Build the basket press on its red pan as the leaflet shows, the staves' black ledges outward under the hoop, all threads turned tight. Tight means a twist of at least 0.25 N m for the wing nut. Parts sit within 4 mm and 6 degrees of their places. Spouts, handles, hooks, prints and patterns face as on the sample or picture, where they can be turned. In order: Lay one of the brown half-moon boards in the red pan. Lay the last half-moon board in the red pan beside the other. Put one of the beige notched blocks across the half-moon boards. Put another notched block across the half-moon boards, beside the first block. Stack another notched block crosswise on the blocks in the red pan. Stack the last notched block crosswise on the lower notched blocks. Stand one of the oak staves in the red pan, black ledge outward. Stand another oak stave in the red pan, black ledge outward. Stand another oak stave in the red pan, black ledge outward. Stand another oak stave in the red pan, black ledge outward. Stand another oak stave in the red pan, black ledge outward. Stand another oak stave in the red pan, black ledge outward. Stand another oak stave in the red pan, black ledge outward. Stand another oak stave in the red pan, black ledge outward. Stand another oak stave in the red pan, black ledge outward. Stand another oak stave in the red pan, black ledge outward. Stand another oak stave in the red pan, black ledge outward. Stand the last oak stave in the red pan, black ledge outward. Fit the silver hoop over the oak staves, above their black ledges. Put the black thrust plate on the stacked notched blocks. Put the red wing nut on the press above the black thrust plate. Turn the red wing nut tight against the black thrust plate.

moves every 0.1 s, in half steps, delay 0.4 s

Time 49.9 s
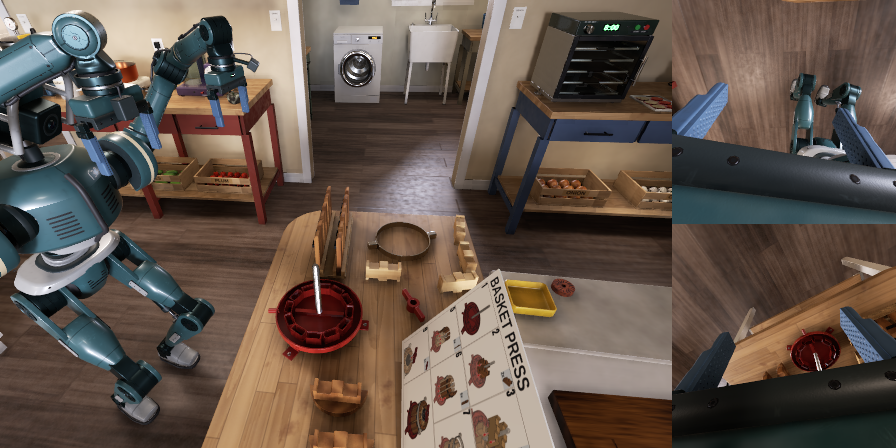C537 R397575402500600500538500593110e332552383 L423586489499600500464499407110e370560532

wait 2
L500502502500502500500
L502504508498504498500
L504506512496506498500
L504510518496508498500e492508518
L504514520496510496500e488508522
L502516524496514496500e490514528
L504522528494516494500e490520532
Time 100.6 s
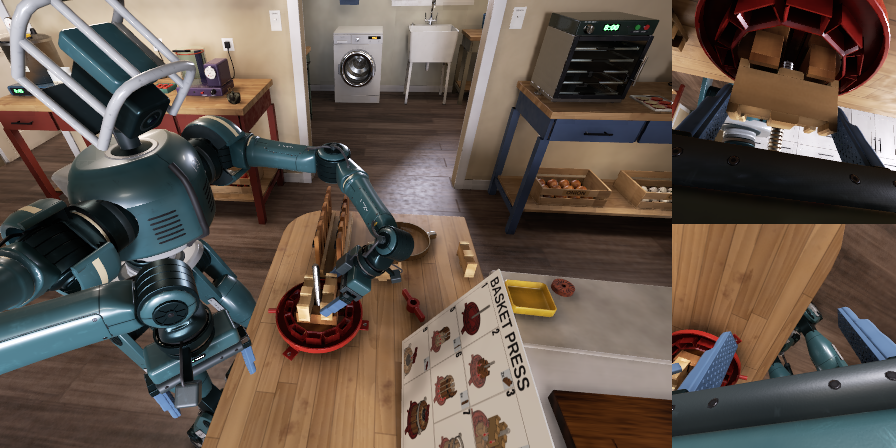C537 R449629315500600500417500445105e381570284 L490653382436577506489500401096e495601446

L500506500
hold
hold
L500500500
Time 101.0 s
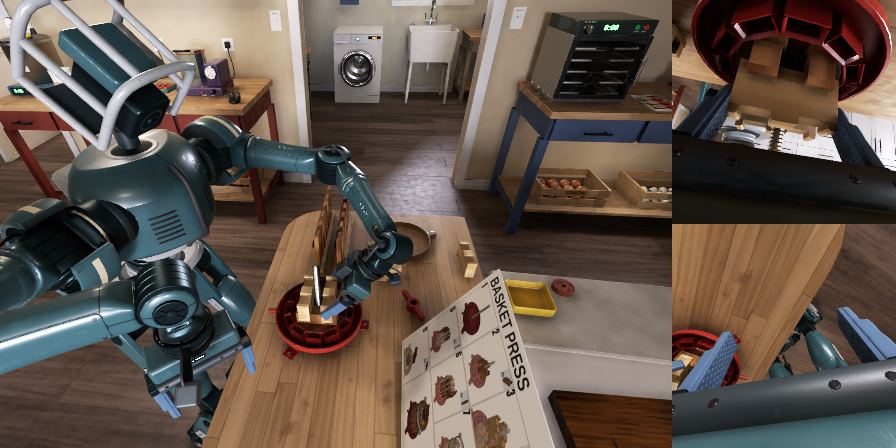C537 R449629315500600500417500445105e381570284 L490656382436577506489499401096e494603446

hold
hold
hold
L500500500500500500511
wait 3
L500496500
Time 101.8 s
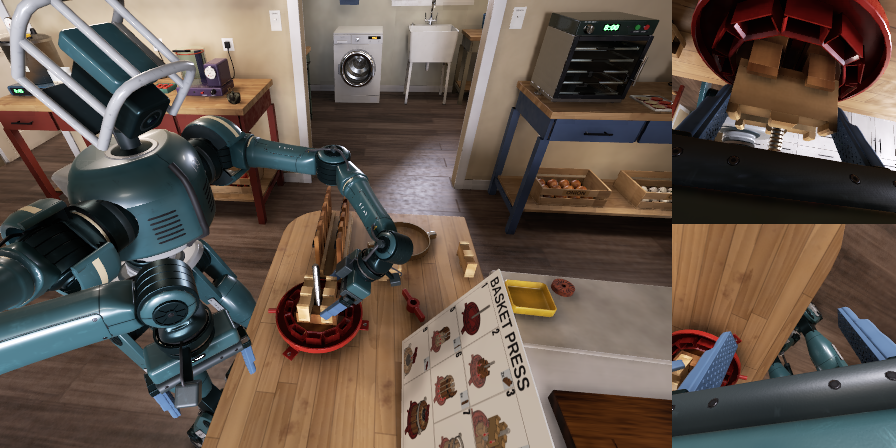C537 R449629315500600500417500445105e381570284 L490656382436577506489499401096e494603446

L500488500
L502476499
L502462499
L505458502500498500500
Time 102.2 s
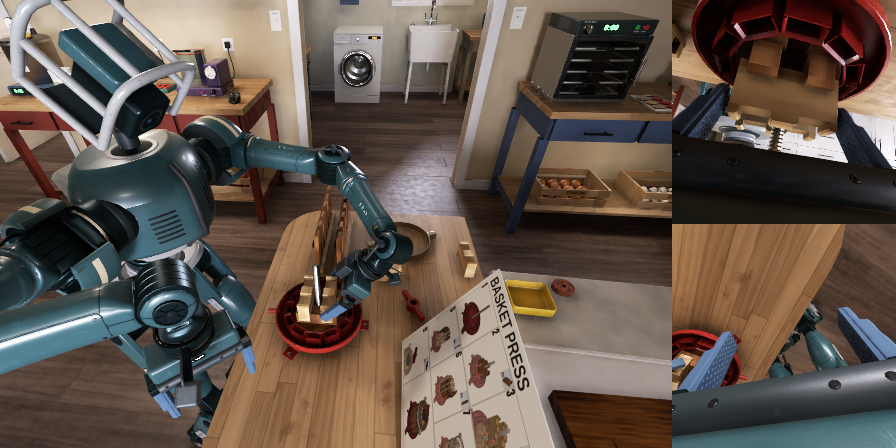C537 R449629315500600500417500445105e381570284 L490656382436577506489499401107e494603446

L513466508500496500500
L526478514500492500500
L543486521500484500500
L557494525500468500504
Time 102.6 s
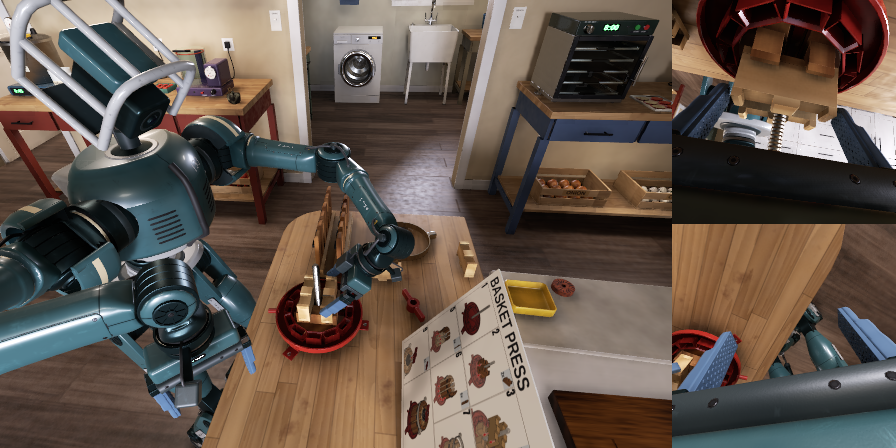C537 R449629315500600500417500445105e381570284 L490651382436577506489499401107e495600447

L569500527500448500500
L576502529500432500500
L579504528500420500500e501498589
L579506526500414500500e496496592
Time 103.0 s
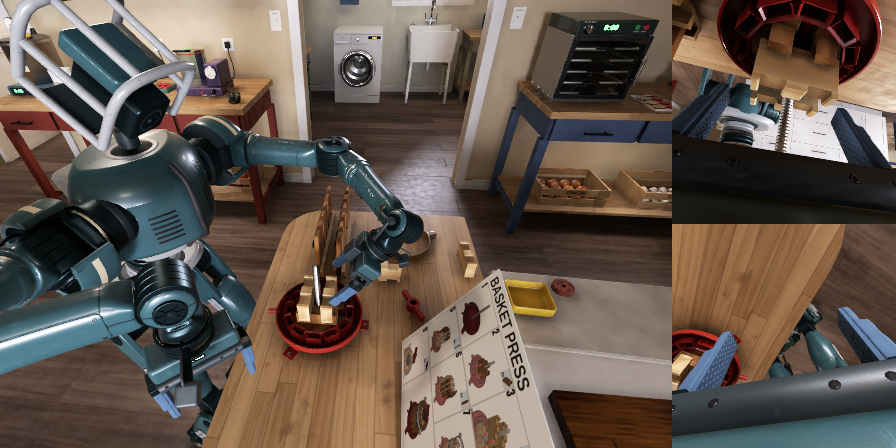C537 R449629315500600500417500445105e381570284 L496645385436577502497499400107e495598450

L582508529502410499500
L586508530502410499500
L587510531499410498500
L588510533499410498500
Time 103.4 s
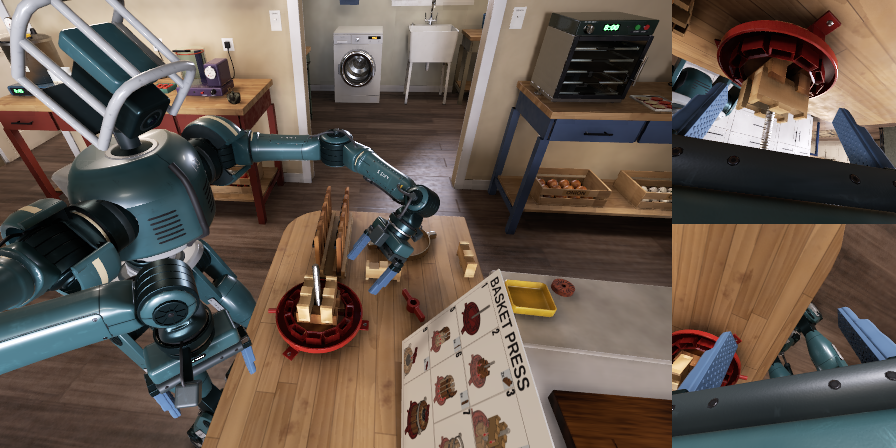C537 R449629315500600500417500445105e381570284 L512645391443577471545499410110e496598465

Re500498500 L586510536500410500500e481482555
L589510537502408499500
L590512541502408499500
L586510542500412500500
